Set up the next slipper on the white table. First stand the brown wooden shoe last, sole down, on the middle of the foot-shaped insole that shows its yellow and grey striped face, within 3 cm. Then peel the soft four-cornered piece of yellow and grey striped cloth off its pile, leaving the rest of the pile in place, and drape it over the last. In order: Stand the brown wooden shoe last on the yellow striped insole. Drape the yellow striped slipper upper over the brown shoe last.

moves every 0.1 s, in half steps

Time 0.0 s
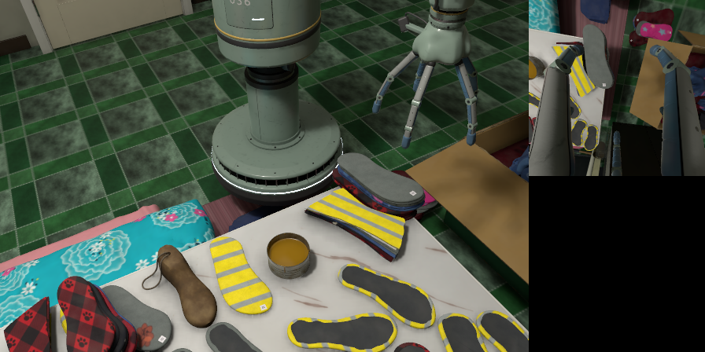C543 R572646443500600500595500468182t500400692i595469692m559581692r441581692l405469692e551530473

hold
Ri504499499l496499499
Ri515495493l485495493
Ri527491486l473491486
Ri530490483l470490483
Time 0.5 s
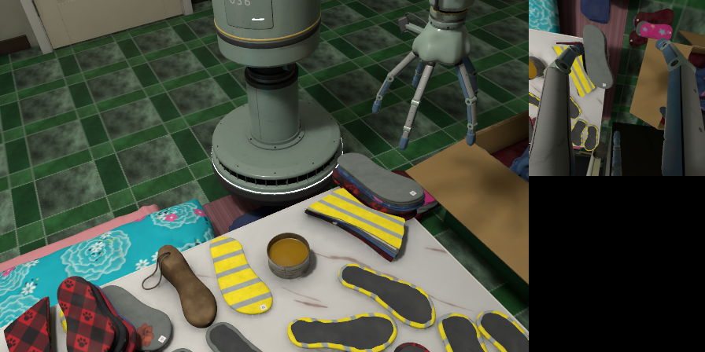C543 R572646443500600500595500468182t500400691i611464684m559581692r441581692l389464684e551530473

Ri525492483l475492483
Ri515495488l485495488
Ri506498495l494498495
Ri505498495l495498495
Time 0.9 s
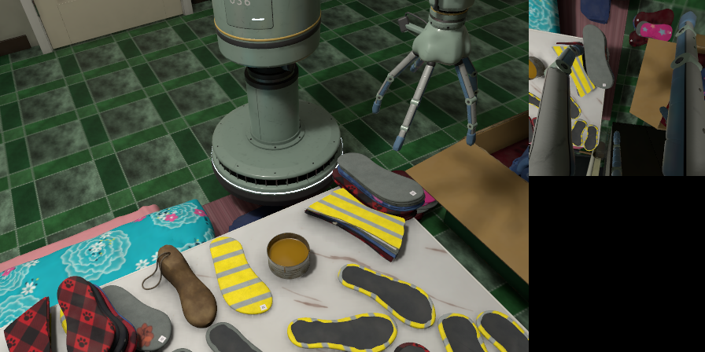C543 R572646443500600500595500468182t500400692i636456668m559581692r441581692l364456668e551530473

hold
R500506500
R500520500e500520500
R500534500e500536500
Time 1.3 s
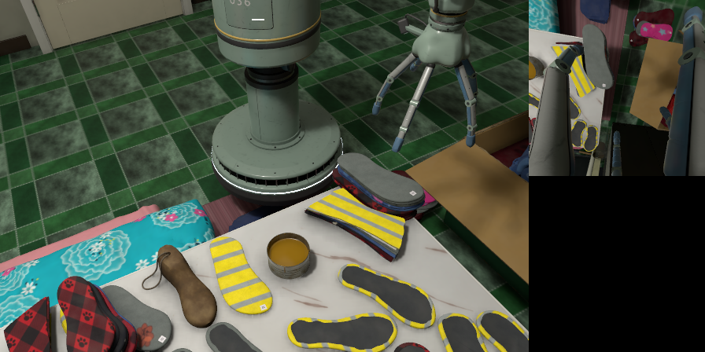C543 R572648443500600500595500468182t500400691i638455665m559581692r441581692l362455665e551532473

R500542500e500542502
R500534500e500536500
R500522500
hold
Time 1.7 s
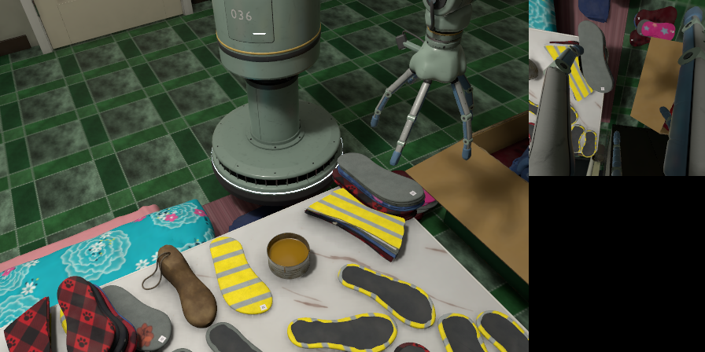C543 R572655443500600500595500468182t500400691i638455665m559581692r441581692l362455665e551539473

hold
hold
hold
hold
R477502491500494502500t500506500m497496500r503496500
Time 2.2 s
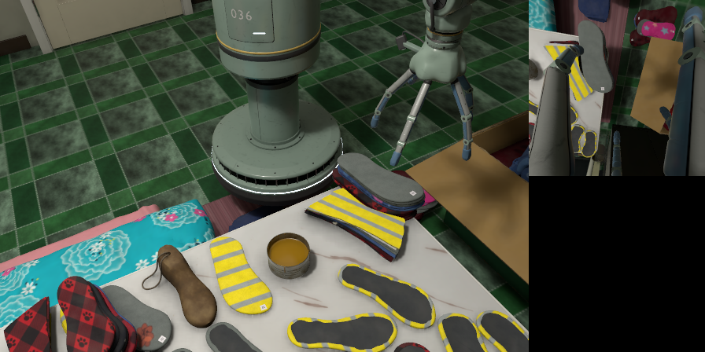C543 R572655443500600500595500468182t500400691i638455665m559581692r441581692l362455665e551539473

R452504482498488502500t500511500m494491500r506491500
R427506473496484504500t500511500m493491500r507491500
R415506468496480504500t500509500m494491500r506491500
R403506465495478506500t500506500m494491500r506491500
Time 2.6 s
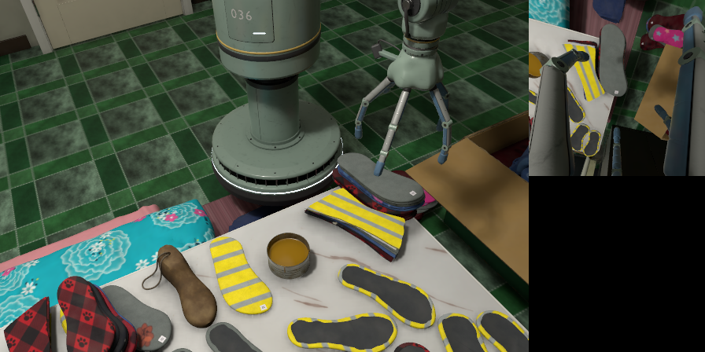C543 R558657438498600498598501479160t500414692i638455665m551570692r449570692l362455665e543538469

R397504464495476506500t500505500m494491500r506491500
R398504460493476505500t500506500m494491500r506491500
R398506462493476505500t500507500m494491500r506491500
R397508464493476507500t500508500m493491500r506491500
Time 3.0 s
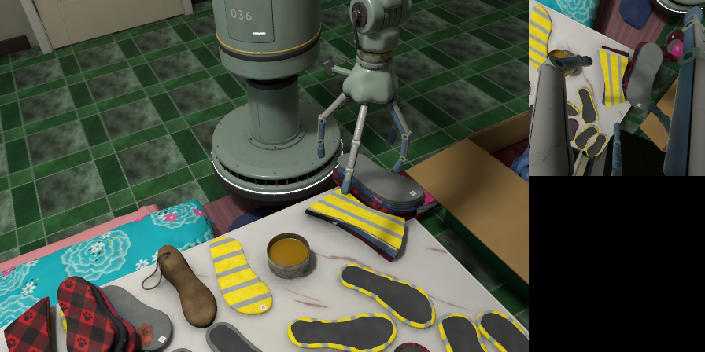C543 R536658430496600493600504497135t500422692i638455665m542558692r458558692l362455665e528537464

R398506462493476507500t500508500m493491500r507491500
R398506462495478506500t500508500m493491500r507491500
R397506464495478506500t500508500m493491500r507491500
R396508462493476507500t500509500m493491500r507491500
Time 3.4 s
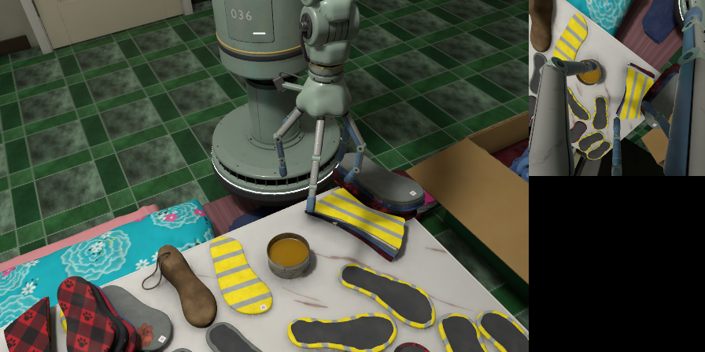C543 R514659421494599489599508514108t500433692i638455665m533546692r467546692l362455665e513538460

R398506462493476507500t500509500m497496500r503496500
R398506462493476505500t500510500m497496500r503496500
R396506462493476505500t500509500m498497500r502497500
R396506462493476507500t500510500
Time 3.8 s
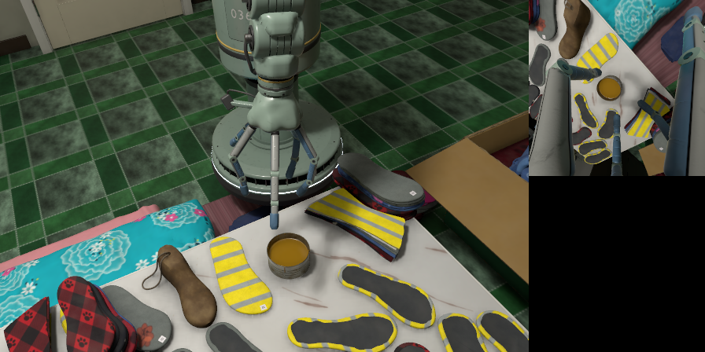C543 R492661413493598483594512531089t500446692i638455665m529540692r471540692l362455665e497541457

R398506462493478507500t500511498i497501503m493491498r507490498l503501503
R397508464493476505500t500501500i499500500m500499500r501499500l501500500
R397510466493476505500t500499500i500500499l500500499
R395510464493478507500t500499501
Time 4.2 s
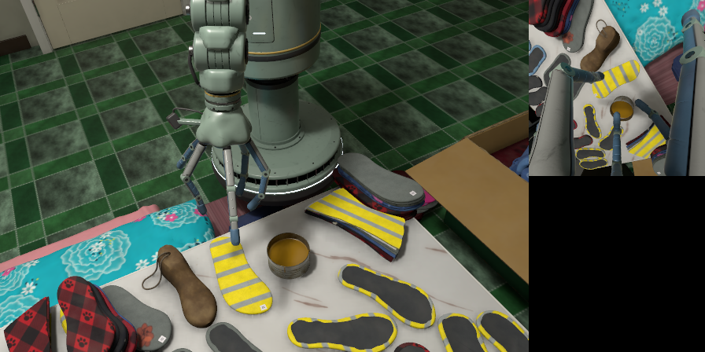C543 R470662404493597478587517546080t500452691i637456666m527537692r474536692l363456666e481545455

R398514462495478507500t500501500
R405530465496482504500i501500500l499500500
R417550470496488502500
R436556477
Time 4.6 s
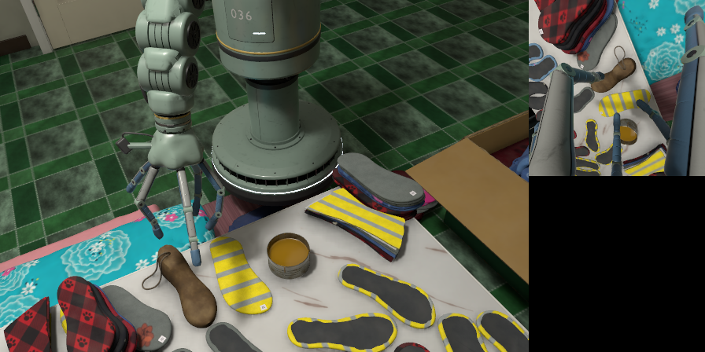C543 R450668397493597475580520557081t500453691i639455665m528538692r473538692l361455665e467557454

R456552483
R477532491
R492512497498500502500
hold
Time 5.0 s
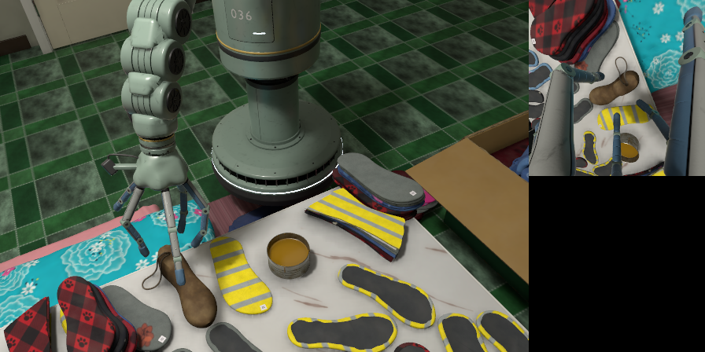C543 R444675394493596474579521557081t500453691i638455665m528538692r473538692l362455665e463567454

hold
R498526500
R496552500500502500500
R496566500
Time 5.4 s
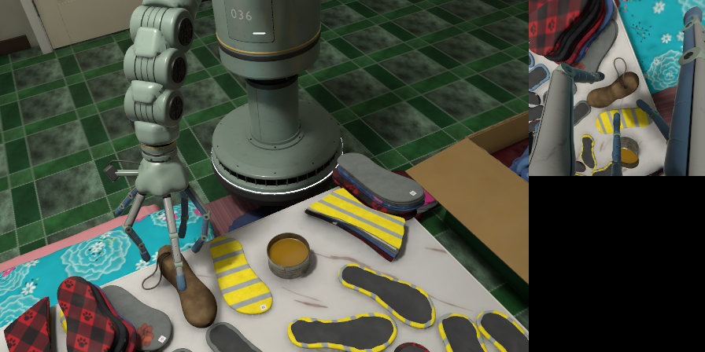C543 R443681394492596474580521557081t500453691i638455665m528538692r473538692l362455665e463572454

R500564500
R500558498
R502546500
R500522498e493524505
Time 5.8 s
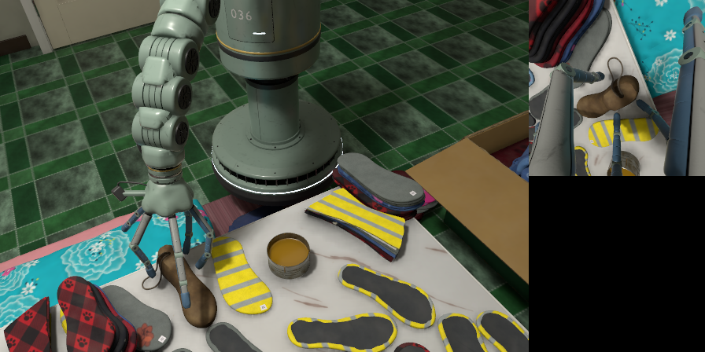C543 R443692394492596474580522556081t500453691i638455665m528538692r473538692l362455665e463587455

hold
hold
R500500500
hold
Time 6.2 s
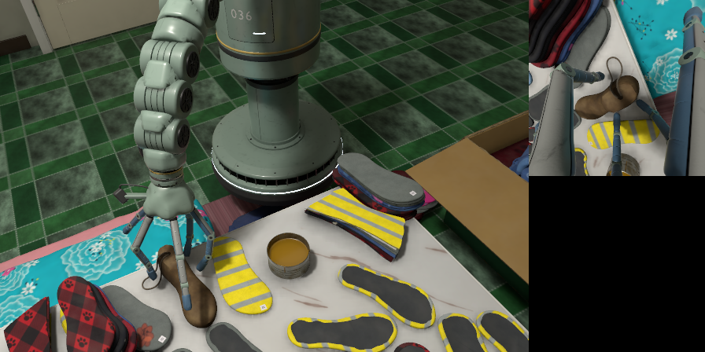C543 R443693394492596474580522556081t500453691i638455665m528538692r473538692l362455665e462587456

hold
Rt500505500m497496500r503496500
hold
Rt500505500m497496500r503496500
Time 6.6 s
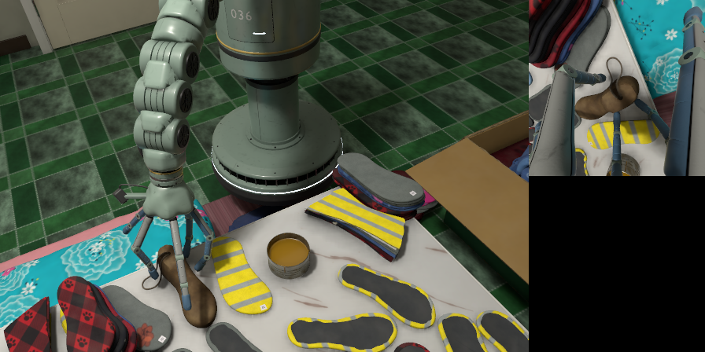C543 R443693394492596474580522556073t500457691i638455665m525535692r475534692l362455665e462587456

Rt500505500m497495500r503495500
Rt500505500m497495500r503495500
Rt500505500m497495500r503495500
Rt500505500m497495500r503495500
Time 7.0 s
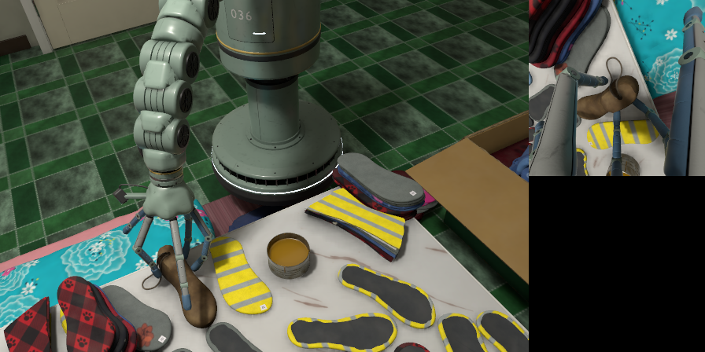C543 R443694394492596474580522556060t500464691i638455665m522530692r479529692l362455665e462587456

Rt500505500m499499500r503495500
Rt500505500r503495500
Rt500505500r504495500
Rt500501500m499499500r501499500
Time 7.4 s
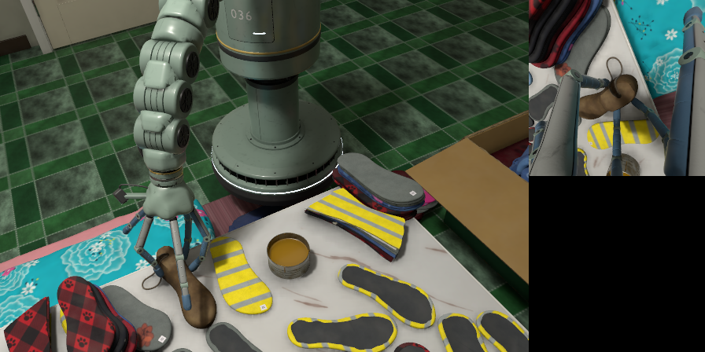C543 R443693394492596474580522556053t500468692i638455665m521529692r482525692l362455665e462587456

Rt500517494i496501504m490486495r510487494l504501504
Rt500534486i491503508m481474489r519474488l509503508
Rt500546478m476467484r525466482
Rt500546478i491503507m478469485l509503507
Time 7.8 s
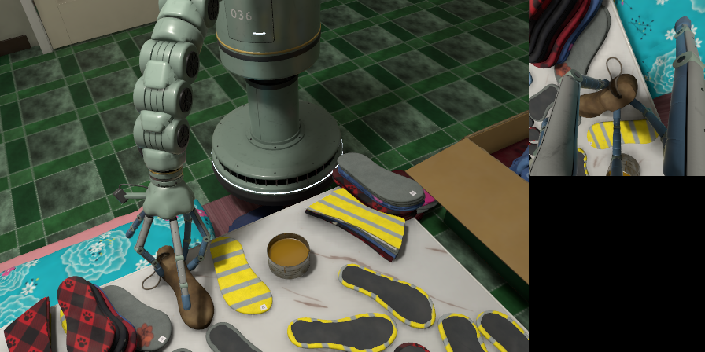C543 R443693394492596474580522556046t500470691i630458673m518524690r484522691l370458673e462587456

Ri491503507m478469485l509503507
Ri491503507l509503507
Ri490503506r522468483l510503506
Ri491503506r522468483l509503506
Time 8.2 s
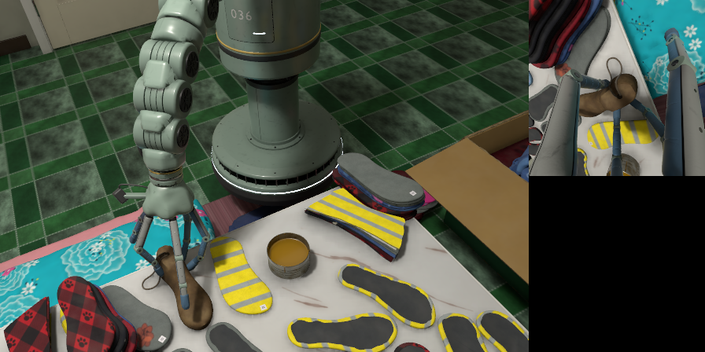C543 R443693394492596474580522556045t500470691i617462682m517524690r484522691l383462682e462587456

R502494500i492503505m479469485r522468483l508503505
R504484500i492503505m479469485r522468483l508503505
R504468500i495502502m479469485r521468483l505501502
R506452501i497501501m479469485r521468483l503501501
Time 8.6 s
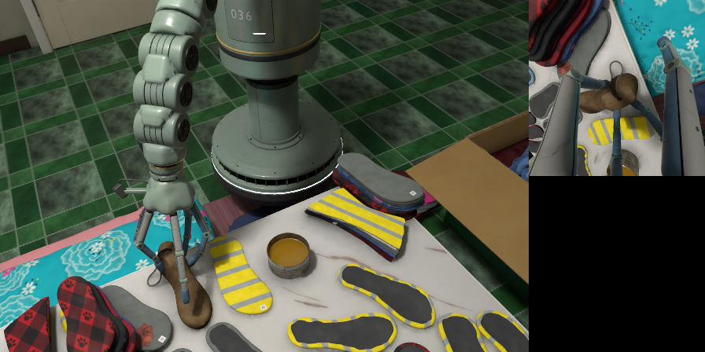C543 R444689394492596473580522556044t500471690i608465687m517524690r485521691l392465687e462583455

R506442499t500546478i497501501m479469486r520469484l503501501
R507448505i495502502m479469485r520469484l505502502
R504458500m480469485r520469484
Rm480469485r520469484l503501501
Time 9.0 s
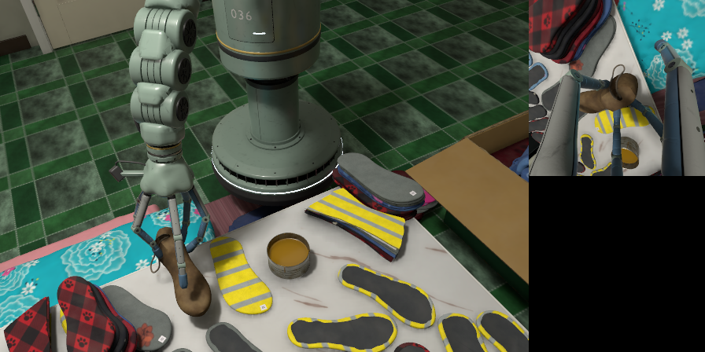C543 R445680395492596474580522556044t500471690i603466689m517524690r485521691l396466689e463570454

R500494498m480469485r520468484
Rm480468485r520468484
Rm480468485r519468484
Rm480468485r519468484
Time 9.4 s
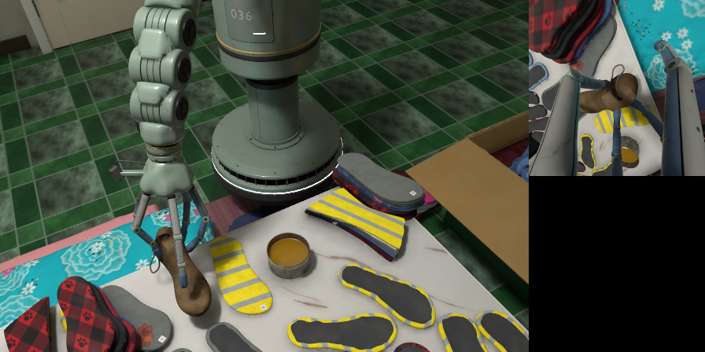C543 R445680395492596474580522556044t500471690i603466689m517524690r485521691l398467689e463570454

Rm481468485r519468484
Rm481468485r519468484
Rm481468485r519468484
Rm481468485r519468484
Rm481468485r518468484
Rm481468485r518468484
Rm482467485r518468484
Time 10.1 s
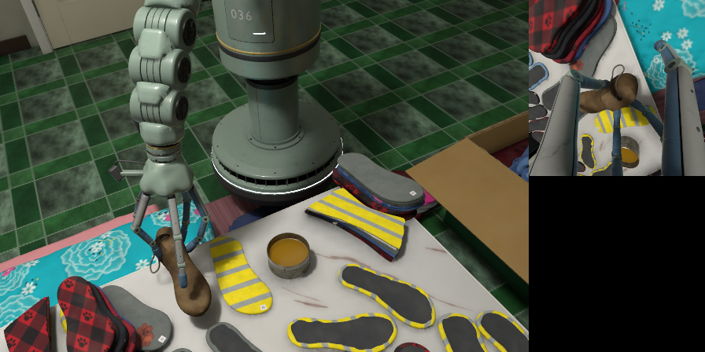C543 R445680395492596474580522556044t500471690i603466689m517524690r485521691l398467689e463570454

R509498505498502498500m482467485r518467484
R527498513499504494500m482467485r518467484
R546498521501508490500m482467485r518467484
R559500531504510486500m482467485r518467484
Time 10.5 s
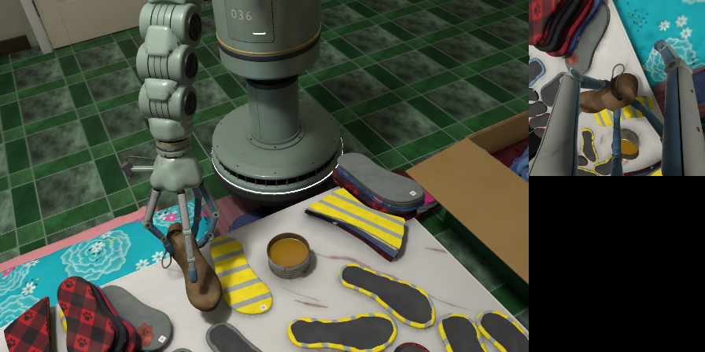C543 R452680398496597474583518553044t500471690i603466689m517524690r485521691l397467689e464567454

R567498532504512484500m482467485r517467484
R567498532502512484500m483467485r517467484
R561510529504510484500m483467485r517467484
R544528523503508488500m483467485r517467484
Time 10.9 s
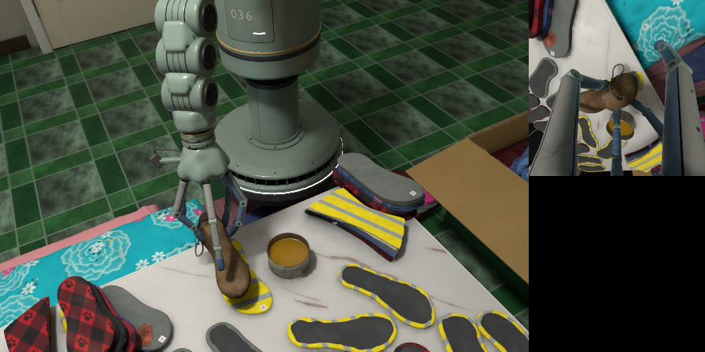C543 R466681405504597476588507546044t500471690i603466689m517524690r485521691l397467689e468563455

R525538511m483466485r517467484
R511536505500502496500m483466485r517467484
R502526502m483466485r517467484
R498510498m483466485r516466484
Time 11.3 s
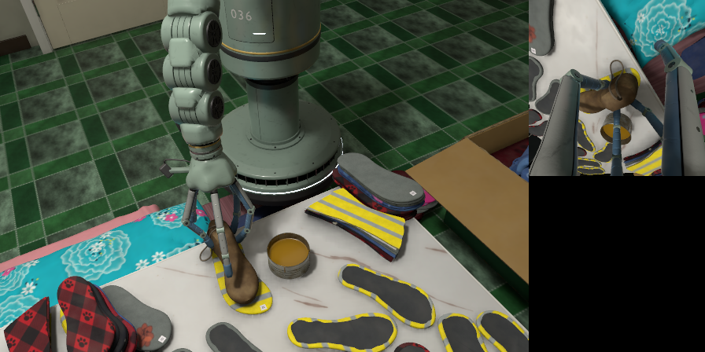C543 R468689406506597477589505545044t500471690i603466689m517524690r485521691l397467689e469569455

Rm484466485r516466484
Rm484466485r516466484
Rm484466485r516466484
R500500500m484466485r516466484
R500504500m484466485r516466484
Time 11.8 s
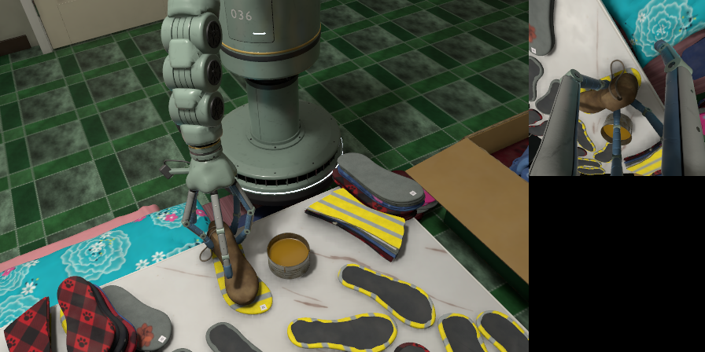C543 R468689406506597477589505545044t500471690i603466689m517524690r485521691l397467689e469570455

R500508500m484466485r516466484
R500510500m485465485r515466484
R500512502m485465485r515466484
R500512502m485465485r515466484
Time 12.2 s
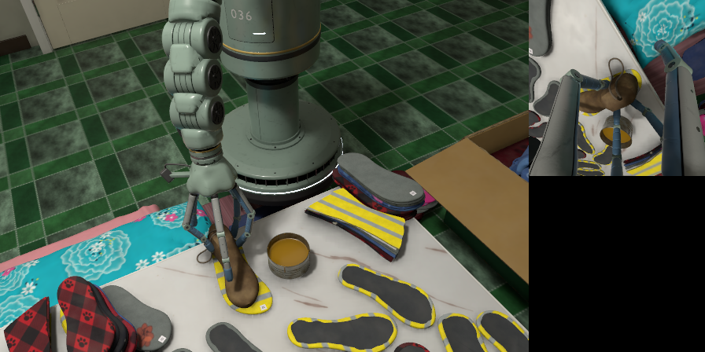C543 R468691405506597477589505545044t500471690i603466689m517524690r485521691l397467689e469572455

R500512502m485465485r515466484
R500498502t500545478m485465485r515465484
Rm486465485r515465484
Rm486465485r515465484
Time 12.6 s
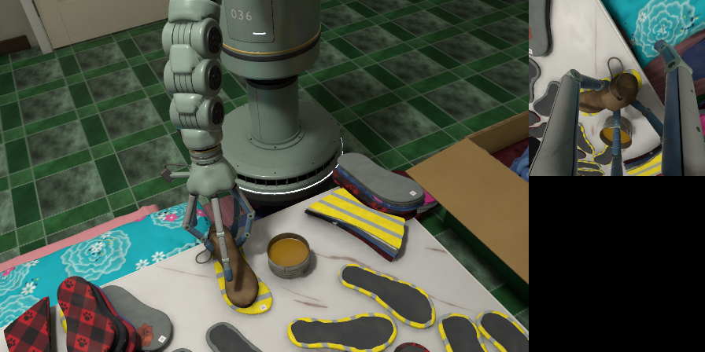C543 R468691406506597477589505545044t500471690i603466689m517524690r485521691l397467689e469572455

Rm486465485r514465484
Rm486465485r514465484
Rm486465485r514465484
R500500500t500535485m487475490r513475489
Rt500512496m496491497r504491497
Rt500499500m500501500r500501500
Rt500499500m501501500r499501500
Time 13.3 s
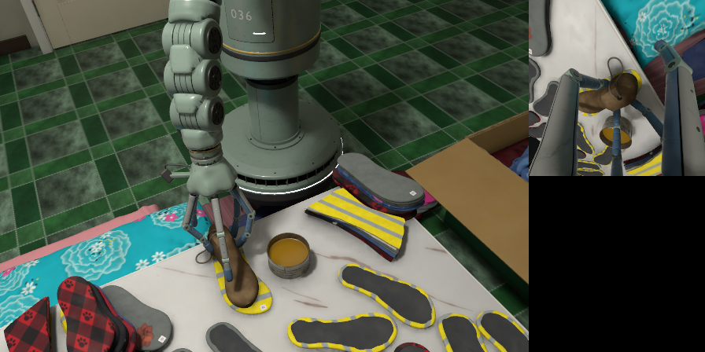C543 R468691406506597477589505545047t500468691i603466689m518524690r484522691l397467689e469572455

Rt500499500m502502500r499502500
Rt500499500m502502500r499502500
Rt500495500i506498497m504505500r496506500l493498497
Rt500493500i519494490m504505500r494508500l481494490
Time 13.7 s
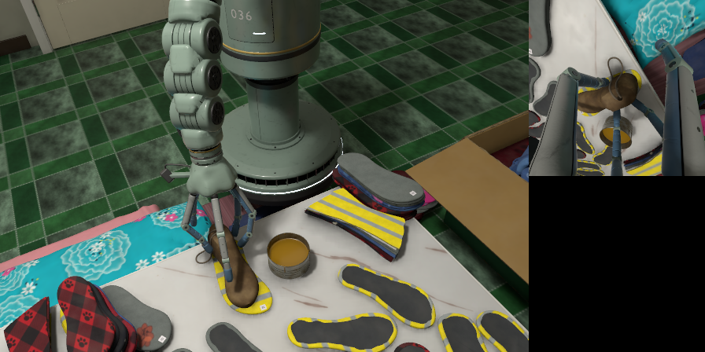C543 R468691406506597477589505545057t500464691i607465687m521529691r481527691l393465687e468572455

Rt500495501i520494488m503504501l480494489
Ri519494487l481494487
R502496500i516495487l484495487
R502472500i512496491l487496490
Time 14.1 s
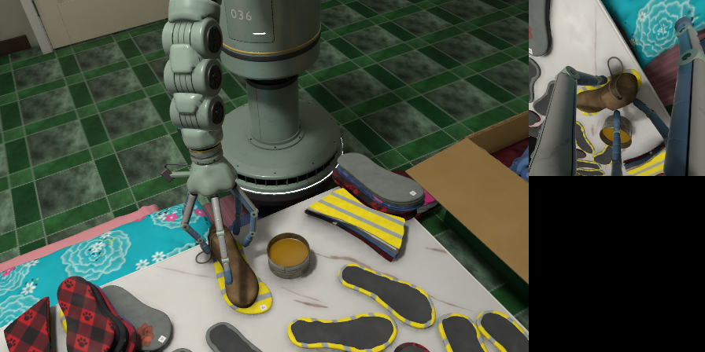C543 R468690406506597477589505545066t500461692i633457670m523532691r477531691l367457670e469572455

R500446500i508498494l492497494
R498430498l497499497
R498432498i501500499
R500458500l498499498
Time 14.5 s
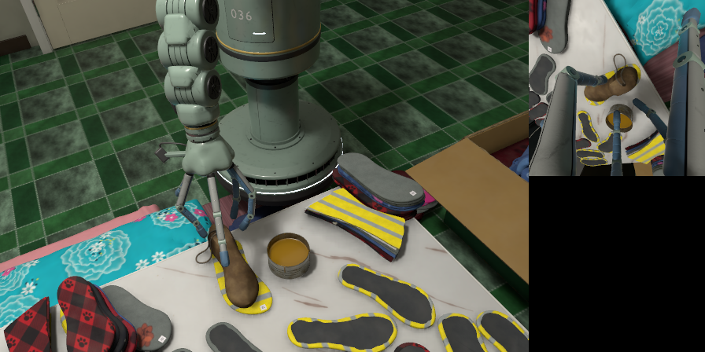C543 R468677406506597476589506545066t500461692i637455667m523532691r477531691l367457670e469559455

R500482498
Ri503499497l495498495
Ri503499497
Rt500499500r500501501
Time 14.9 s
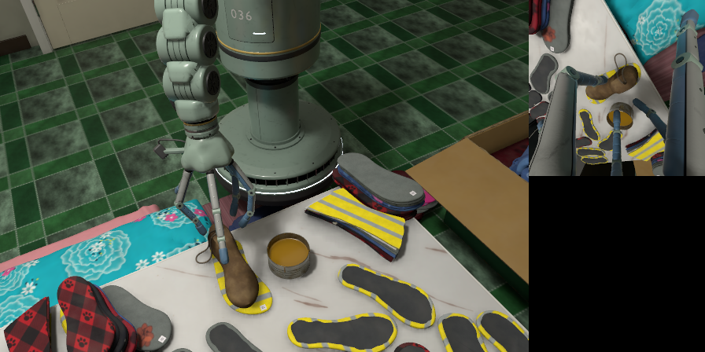C543 R468676406506597477589505545066t500461692i637456667m523532691r477531691l364456668e469557455

Rt500491502i496501503m505507502r495507503l504501503
Rt500473505i483506513m517523505r483523505l517505512
Rt500454502i470510519m528538502r472538502l529510518
Rt500456498i470510515m528539497r472539497l529509514
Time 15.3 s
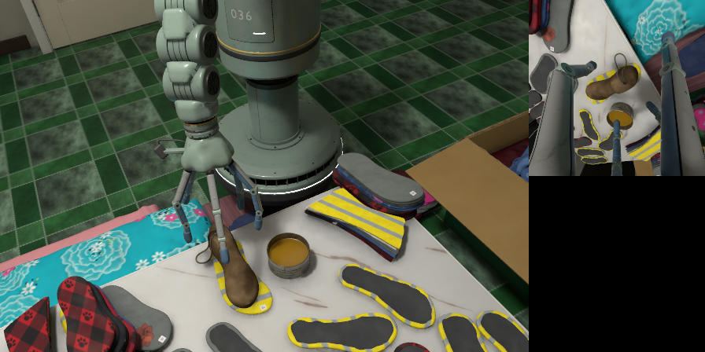C543 R468676406506597477589505545146t500420696i609465687m546564696r453564696l391465687e469558455

Rt500473496m518525495r482525495l520506507
Rt500484496i492503502
Rt500492498
Rt500498499
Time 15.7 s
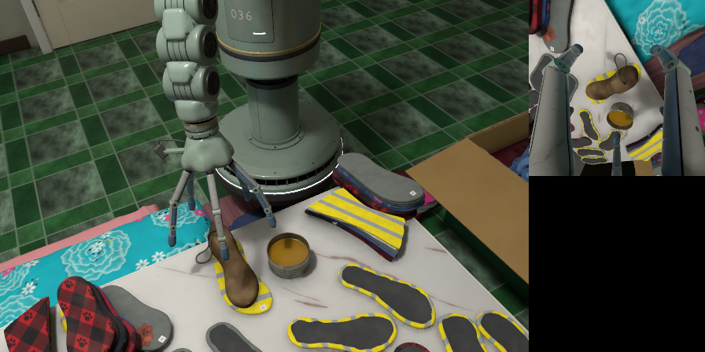C543 R468676406506597477589505545182t500398691i595469691m559581692r441581692l405469691e469558455

R502500500t500509500i498501500m499498500r501498500l503501500
R522494505500508500500t500515500i493502500m495494500r505494500l508503500
R547488509500516500500t500512500i489504500m493491500r507491500l512504500
R569484514504522500500t500508500i489504500m493491500r506491500l511504500
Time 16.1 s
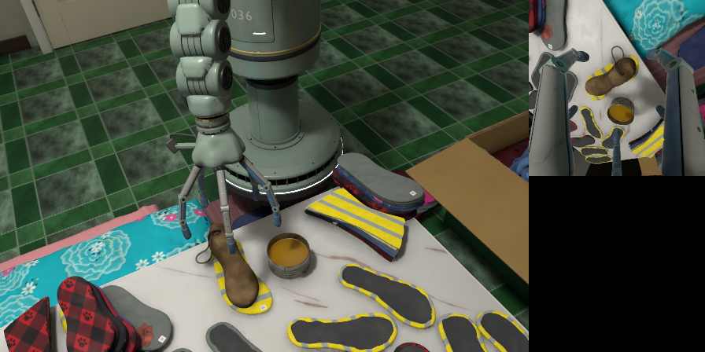C543 R475675407504597476592505538164t500413691i585472692m552572692r447572692l416473692e473555455

R581488517512526501500t500505500i489503500m494491500r506491500l511504500
R583490514516528500500t500504500i489503500m494491500r506491500l511504500
R579496513520528500500t500505500i489503500m494491500r506491500l511504500
R577500513522528499500t500506500i489504500m493491500r506491500l511504500
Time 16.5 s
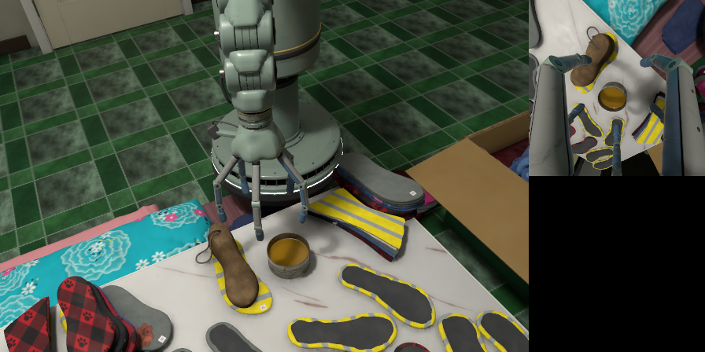C543 R491673411500599488598502519141t500421692i571477692m544561692r456561692l430477691e489553453

R579502513522528499500t500507500i489504500m493491500r506491500l511504500
R579500511518528498500t500508500i489504500m493491500r506491500l511504500
R583504516514528500500t500509500i489504500m493491500r506491500l511504500
R584506520508528499500t500509500i489504500m493491500r507491500l511504500
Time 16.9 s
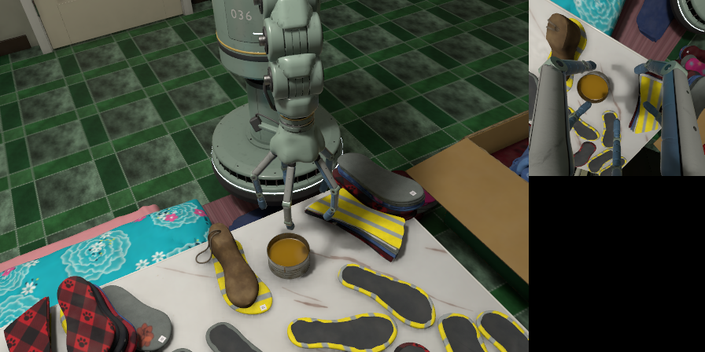C543 R508674415499600500600501498114t500432692i556482692m535548692r464549692l445482691e502557451

R585504516502526498500t500509500i489504500m493491500r507491500l511504500
R585504518500526498500t500509500i489504500m493490500r507491500l511504500
R585506518500526500500t500510500i489504500m493490500r507490500l511504500
R585506518500524500500t500510500i488504500m493490500r507490500l511504500
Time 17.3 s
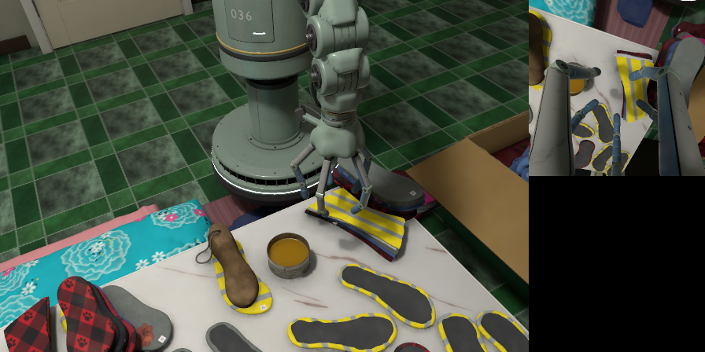C543 R527675419500600500598500479085t500444692i542486692m526536692r473537692l459487692e515558453

R583510518500524500500t500511500i488504500m493490500r507490500l511504500
R567528516500520500500t500512500i488504500m493490500r507490500l512504500
R549550512500514500500t500512500i489504500m493490500r508490500l510503500
R525556507500508498500t500512500i495502500m497495500r504495500l505502500
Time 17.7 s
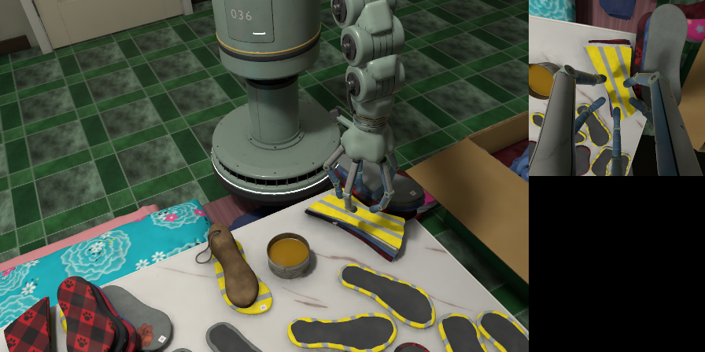C543 R539682422499600501594501467054t500460692i527491692m517524692r482524692l473491692e526565456

R510544499t500512500i497501500m497496500r503495500l503501500
R500528502m499499500r501498500l501500500
Rt500509497i484505495m490486495r510486495l515505495
Rt500502500i499500500m500499500r501499500l501500500
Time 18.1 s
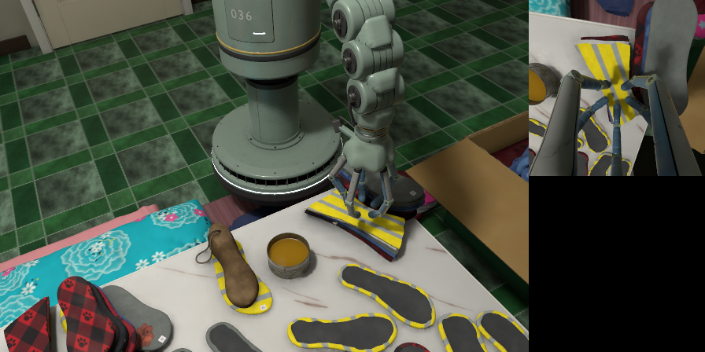C543 R540687422500600500594500466030t500473690i518494689m511515689r489515689l482494689e526571456

Rt500504499i496501499m498497499r503496499l504501499
Rt500500501i508498502m505507502r495506502l493498502
R498504500m503504501
R498510500
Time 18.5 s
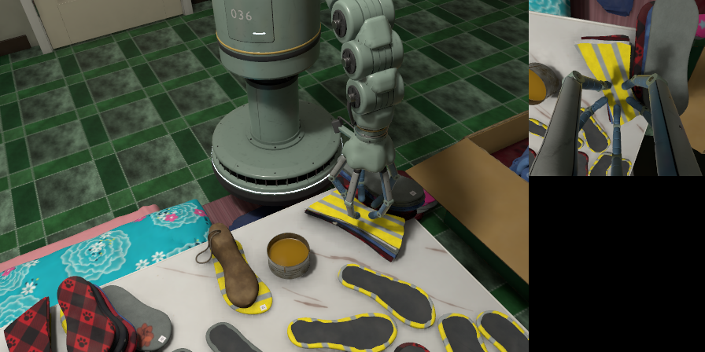C543 R540687422500600500594500466039t500473691i524492691m515521691r485520691l476492691e526571456

R500512500
R500512500e508510503
R500510498
R502512500
